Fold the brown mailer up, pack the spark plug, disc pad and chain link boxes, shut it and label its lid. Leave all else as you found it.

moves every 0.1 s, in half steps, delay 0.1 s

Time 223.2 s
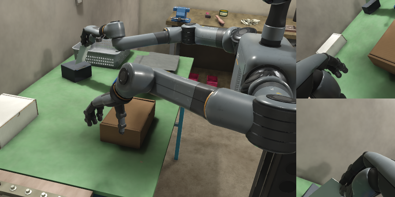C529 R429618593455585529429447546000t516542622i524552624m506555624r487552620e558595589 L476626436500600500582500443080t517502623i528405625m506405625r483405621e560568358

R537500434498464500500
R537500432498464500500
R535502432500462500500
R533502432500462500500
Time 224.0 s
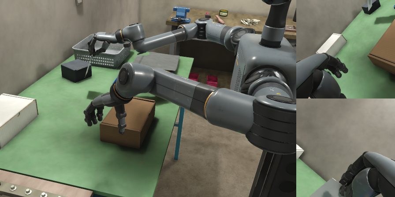C529 R445618563446584500416446502000t516542622i524553624m506555624r487552620e574591599 L477626436500600500582500443080t517502623i528405625m506405625r483405621e560568358

R535502434500462500500e519478509
R535500432500462500500e514480507
R535500432498464500500
R537500432498464500500
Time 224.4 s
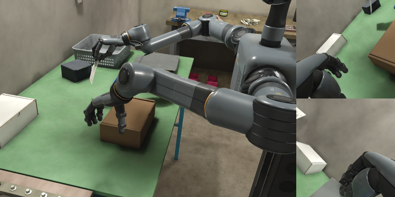C529 R452618549447584487418446481000t516542622i524553624m506555624r487552620e577588601 L477626436500600500582500443080t517502623i528405625m506405625r483405621e560568358

R539500433498462500500
R541500433500462500500
R541502431500464500500
R541500431500464500500
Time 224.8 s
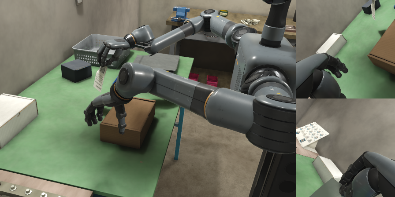C529 R462618532454584471429445456000t516542622i524553624m506555624r487552620e578581601 L477626436500600500582500443080t517502623i528405625m506405625r483405621e560568358

R541500431498464500500
R541500431498464500500
R543500429500464500500
R543500429500462500500
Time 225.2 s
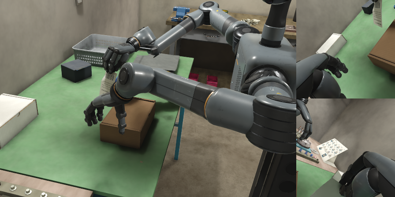C529 R472618516463583459444445439000t516542622i524553624m506555624r487552620e575571598 L477626436500600500582500443080t517502623i528405625m506405625r483405621e560568358

R543502427500462500500
R543500427500464500500t504513495r500499500
R543500429500464500500
R543500429498464500500
